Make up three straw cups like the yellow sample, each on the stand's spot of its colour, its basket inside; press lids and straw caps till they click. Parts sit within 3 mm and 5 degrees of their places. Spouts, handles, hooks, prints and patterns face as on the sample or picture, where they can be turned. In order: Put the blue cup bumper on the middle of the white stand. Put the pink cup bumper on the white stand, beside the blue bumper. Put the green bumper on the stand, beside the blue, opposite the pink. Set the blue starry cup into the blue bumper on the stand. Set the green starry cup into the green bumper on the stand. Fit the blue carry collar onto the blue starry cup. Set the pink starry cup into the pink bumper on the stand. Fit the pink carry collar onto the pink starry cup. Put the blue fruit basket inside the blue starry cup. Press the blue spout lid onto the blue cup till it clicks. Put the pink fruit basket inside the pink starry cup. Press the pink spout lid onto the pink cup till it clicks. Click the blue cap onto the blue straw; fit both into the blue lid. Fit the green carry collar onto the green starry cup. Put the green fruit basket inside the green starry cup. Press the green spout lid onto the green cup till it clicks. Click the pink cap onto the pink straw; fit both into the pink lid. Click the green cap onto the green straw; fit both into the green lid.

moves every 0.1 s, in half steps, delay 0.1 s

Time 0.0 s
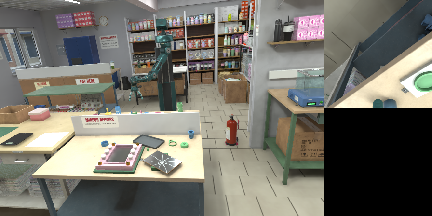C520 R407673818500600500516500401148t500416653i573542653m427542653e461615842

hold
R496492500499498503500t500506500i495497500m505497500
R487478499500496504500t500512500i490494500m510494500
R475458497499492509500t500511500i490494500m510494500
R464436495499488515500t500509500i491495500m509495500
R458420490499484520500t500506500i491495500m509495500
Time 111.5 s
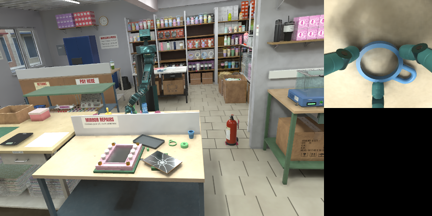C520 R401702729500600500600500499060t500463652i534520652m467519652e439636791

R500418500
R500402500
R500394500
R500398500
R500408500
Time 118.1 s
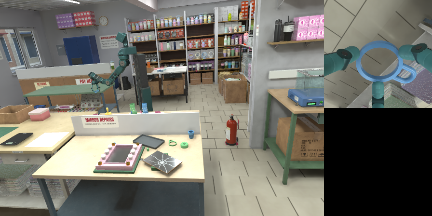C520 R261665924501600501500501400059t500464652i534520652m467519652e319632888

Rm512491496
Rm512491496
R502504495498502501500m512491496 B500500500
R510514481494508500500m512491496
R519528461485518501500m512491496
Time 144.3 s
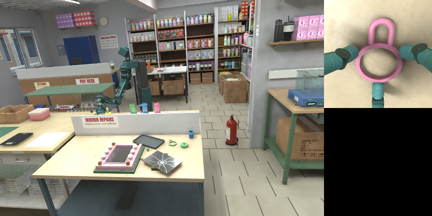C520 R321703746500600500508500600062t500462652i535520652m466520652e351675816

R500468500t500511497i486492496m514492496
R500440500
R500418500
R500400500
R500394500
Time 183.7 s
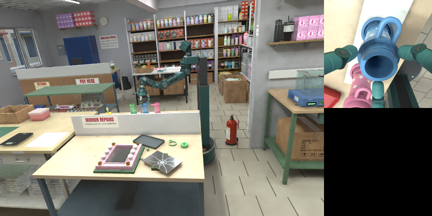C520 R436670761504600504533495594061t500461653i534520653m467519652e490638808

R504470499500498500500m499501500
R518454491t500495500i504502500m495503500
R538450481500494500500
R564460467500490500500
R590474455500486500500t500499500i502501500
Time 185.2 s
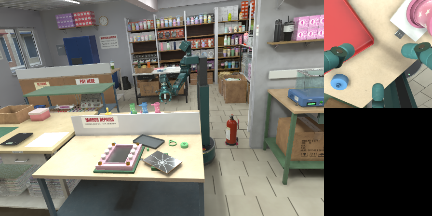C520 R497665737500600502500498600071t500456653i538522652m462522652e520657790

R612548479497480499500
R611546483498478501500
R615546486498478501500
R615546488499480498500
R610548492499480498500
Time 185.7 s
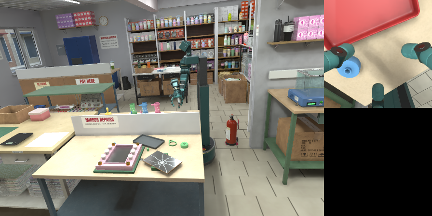C520 R526677732499600501482499598071t500456653i538522652m462522652e538669790

R603548495497480499500
R580544497498484501500
R553538499500490500500
R528526500
R511512500499498498500
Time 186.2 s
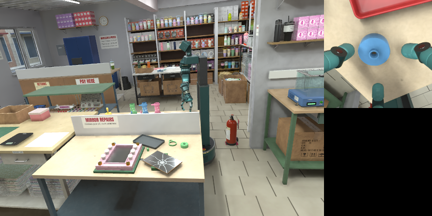C520 R550689731499600500467500594071t500456653i538522652m462522652e551677795

hold
hold
R498502501
R497518499
R497536499
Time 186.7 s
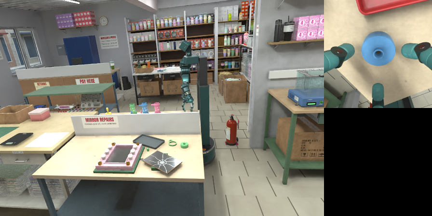C520 R551691731500600500466500594071t500456653i538522652m462522652e552678796

R498544501
R498542501t500503500i498499500m502499500
R500534500t500505500i496498500m504498500
R500524500t500505500
Rt500505500i496498500m504498500
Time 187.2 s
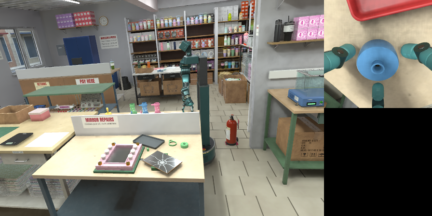C520 R551701730500600500466500594067t500459653i537521652m463521652e552681800

Rt500505500i496497500m504498500
R500500500t500505500i496497500m504498500
Rt500505500i496497500m504498500
Rt500501500i499499500m501500500
Rt500511496i486492495m513492496
R498498501t500522491i473484487m527484488
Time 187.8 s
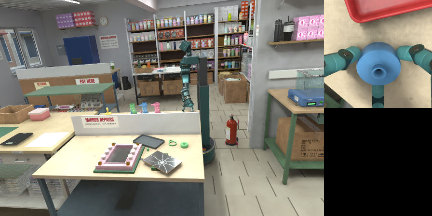C520 R551702730500600500466500594056t500465653i532518653m467519652e552682801

R496482501t500534483i459477474m541476475
R489462500500502500500t500538479i455474468m546474468
R468442501500504500500
R442430501500506500500
R418430504500510500500
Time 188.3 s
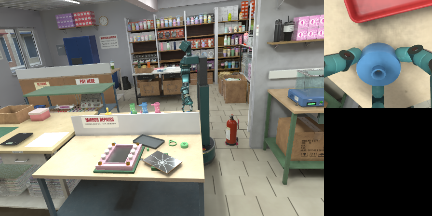C520 R548695730500600500468500595051t500468651i529517651m469518652e550679798

R400436506500512500500
R390444510500512500500
R389446513503512501500
R390448514503512501500
R391448516500512500500
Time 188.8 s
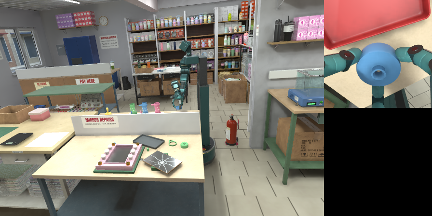C520 R522679732500600500477500597051t500468651i529517651m469518652e535669792

R389448519498512501500
R389446523498512501500
R390448525501512502500
R391450529501510502500
R390460531500510500500
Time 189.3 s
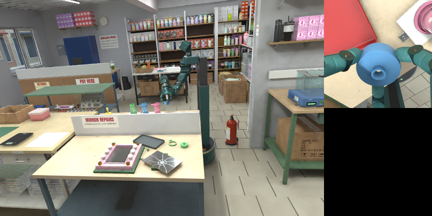C520 R493665738500600500488500599051t500468651i529517651m469518652e517656792

R387468535500510500500
R385480540498510501500
R385486542499510503500
R387492546501510502500
R390492549501508502500
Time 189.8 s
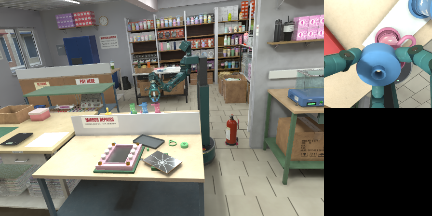C520 R464658747500600500497500600051t500468651i529517651m469518652e500643798

R395502551498508501500
R405510547498506501500
R428518536499506503500
R455520524
R481516512t500537480i455476469m546474467
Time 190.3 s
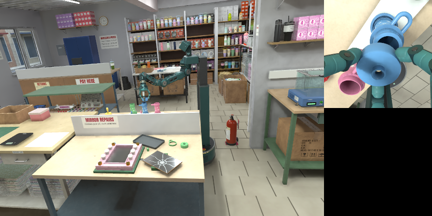C520 R438659759500600500504500600051t500468651i529517651m469518652e489632808

R494506502i455476469
Ri455476469
Ri455476469
Ri455476469
R500506500501500497500i455476469
R500514500502500495500i455476469
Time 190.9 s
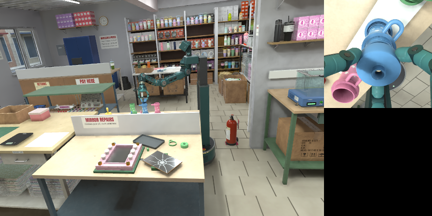C520 R436661760499600500504500600051t500468651i529517651m469518652e488632809

R500518500i455476469
R500518500i455476469
R501516502i455476469
R501516502i455476469
R500518500i455476469
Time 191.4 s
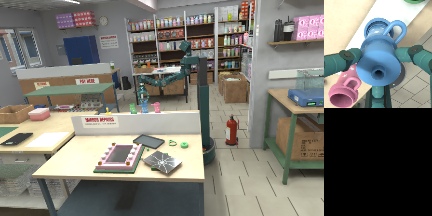C520 R436666761501600501504499600051t500468651i529517651m469518652e488632809

R500520500i455476469
R500518500i455476469
R500516500i455476469
R500520500i455476469
R500526500i455476469
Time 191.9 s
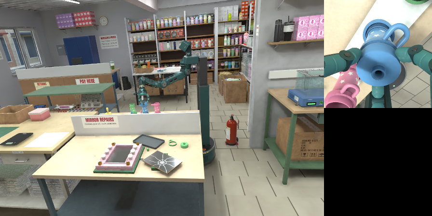C520 R436670760501600500504499600051t500468651i529517651m469518651e488635810

R500536500i455476469
R500544500i455477469m545474468
R500544500m545474470
hold
hold
R500526500
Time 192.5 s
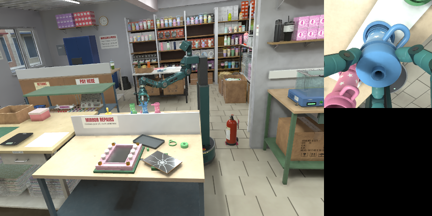C520 R436671761499600499504501600051t500468651i529517651m469518651e489636810

R500510500
R499498498
R500486500
R500484500
R501488502
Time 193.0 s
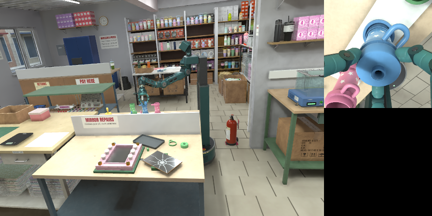C520 R435669760501600501504499600051t500467651i529517651m469518651e488635810

hold
hold
R499510498
R500518500
R500520500
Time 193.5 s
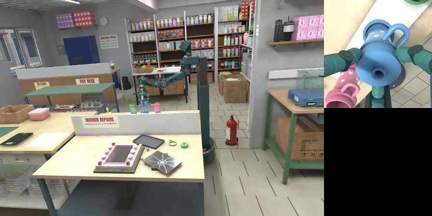C520 R435670760501600501504499600051t500467651i529517651m469518651e488635810

R500514500
R500510500
R497504499t500529487i464480480m536479480
R497502499t500510497i487492496m514492496
R500500500t500499500i500500501m500500501
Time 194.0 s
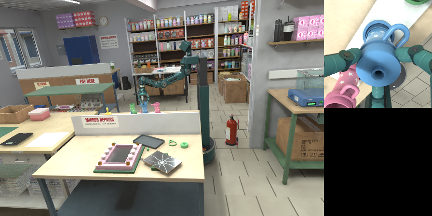C520 R435670760501600500504500600052t500467651i529517651m469518651e488635810

Rt500499500i501500500m499500500
Rt500499500i501500500m499501500
Rt500499499i501501499m499501499
Rt500495500i505503500m496502500
Rt500492500i507504500m495503500
Rt500493501
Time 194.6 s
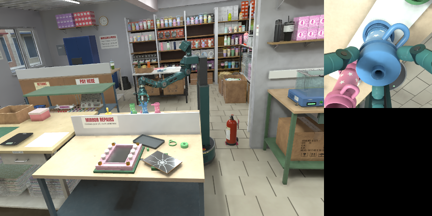C520 R435670760501600501504499600059t500463651i533519652m466520652e488635810

R500496500i503502501m498501501
R500484500
R500466500t500502500i498499500m502499500
R500438500t500508500i493496500m507496500
R500416500t500511500i490494500m511494500
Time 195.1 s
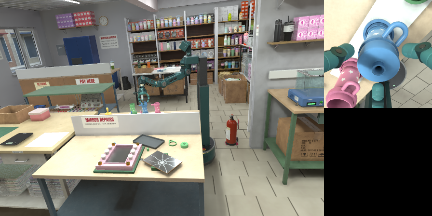C520 R435667760501600501504499600071t500456652i538522653m462522653e488633810

R500404500t500511500i490494500m510494500
R501408502t500511500i490494500m510494500
R501428502t500511500i490494500m511494500
R500452500t500511500i490494500m511494500
R500476500t500503500i498499499m502499499
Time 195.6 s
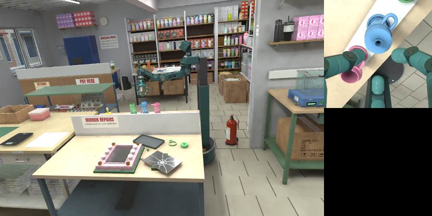C520 R435645761501600501504499600038t500473652i524514653m476514653e486617809

Rt500510496i486492493m513492493
Rt500501500i498499500m502499500
Rt500502501i499499501m501499501
Rt500500502i501501503m498501503
Rt500511495i486492493m514492493 B497500497
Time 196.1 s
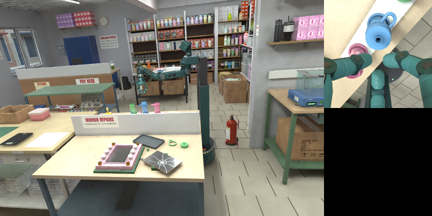C520 R435642761501600501504499600019t500481652i516509651m485509651e486613809

Rt500500501i501500501m499500501 B490500490
Rt500504499i495497498m505497498 B481500480
R503496503t500495503i506504504m493504504 B472501470
B463501461
B454502453
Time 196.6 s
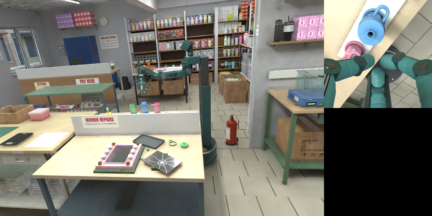C520 R437643768502600501509499600009t500486651i511506650m489506650e491613813

B447503446
R503498501 B442503439
B437504436
B433504431
B429505428
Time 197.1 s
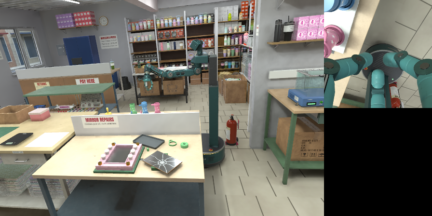C520 R451642796502600500529499596018t500483653i515508653m485509653e513613829

B427505426
B428505426
B430505428
B431505430
B433505433
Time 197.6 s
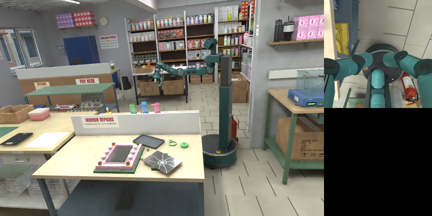C520 R478642827501600500553500585018t500483653i515508653m485509653e546613843

B438504438
B445503445
B451503450
B459502457
B467502466
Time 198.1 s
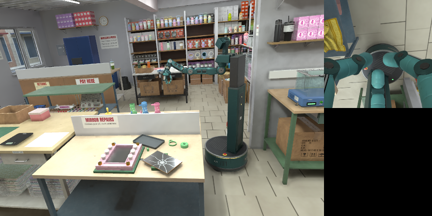C520 R506642847501600500571500570018t500483653i515508653m485509653e576613847

R496502500 B476501477
B484501485
R497502497
hold
hold
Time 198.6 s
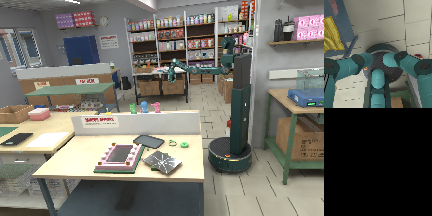C520 R517642851501600500576499565018t500483653i515508653m485509653e587613846

hold
hold
hold
hold
hold
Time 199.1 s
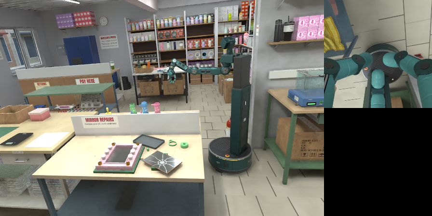C520 R517642852501600499576499565018t500483653i515508653m485509653e586613847

hold
B500500502
B501500507
B503500514
B505500522
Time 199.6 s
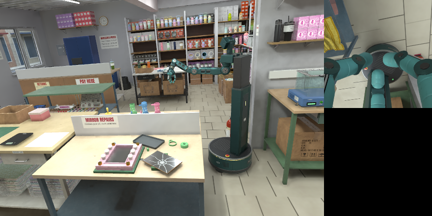C520 R517642851501600499576499565018t500483653i515508653m485509653e586613846

R497502499 B506500529
B508500536
R499500498 B509500542
B511500548
R499500498 B511501554
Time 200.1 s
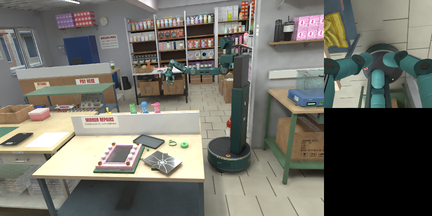C520 R510642834501600500568499573018t500483653i515508653m485509653e580613837

B513501560
R499500498 B514501565
B515501570
B515501574
B516501578
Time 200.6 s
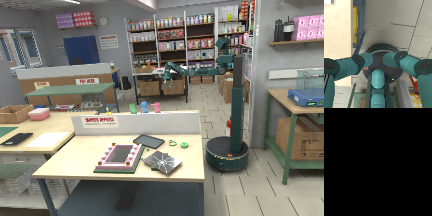C520 R503642799501600500550499587018t500483653i515508653m485509653e570613818

R501500497 B517501581
B518502583
B518502585
B518502586
B517502585
